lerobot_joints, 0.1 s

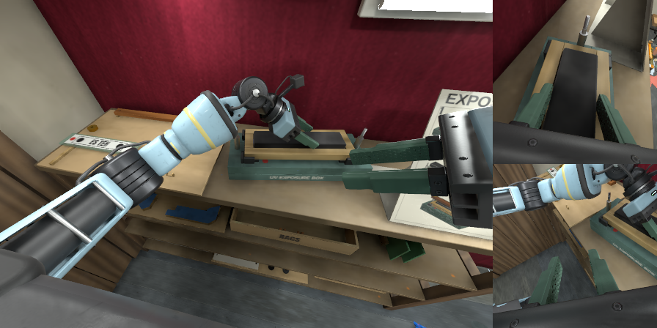R joints 121 61 -62 139 -80 54 13, 389 -89 257, 28 77 -58, 94 -34 -1, 36. L joints 98 10 -53 70 -95 63 -36, 642 -74 108, 16 -80 -57, -98 -19 -1, 58. Torso joints 347. Base. Camera 212 16 427, 67 14 -73, 20 -98 0
{"right_j1.pos": 120.9, "right_j2.pos": 60.8, "right_j3.pos": -61.9, "right_j4.pos": 138.6, "right_j5.pos": -79.7, "right_j6.pos": 54.4, "right_j7.pos": 13.4, "right_grip.pos": 33, "left_j1.pos": 97.7, "left_j2.pos": 10.4, "left_j3.pos": -53.1, "left_j4.pos": 70.1, "left_j5.pos": -94.5, "left_j6.pos": 62.5, "left_j7.pos": -36.1, "left_grip.pos": 53, "t1.pos": 346.8, "forward.pos": 0.0, "left.pos": 0.0, "turn_left.pos": 0.0}

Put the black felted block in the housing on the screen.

{"right_j1.pos": 120.9, "right_j2.pos": 60.8, "right_j3.pos": -61.9, "right_j4.pos": 138.6, "right_j5.pos": -79.7, "right_j6.pos": 54.4, "right_j7.pos": 13.5, "right_grip.pos": 33, "left_j1.pos": 97.5, "left_j2.pos": 10.6, "left_j3.pos": -53.2, "left_j4.pos": 70.6, "left_j5.pos": -94.9, "left_j6.pos": 62.2, "left_j7.pos": -35.5, "left_grip.pos": 45, "t1.pos": 346.8, "forward.pos": 0.0, "left.pos": 0.0, "turn_left.pos": 0.0}
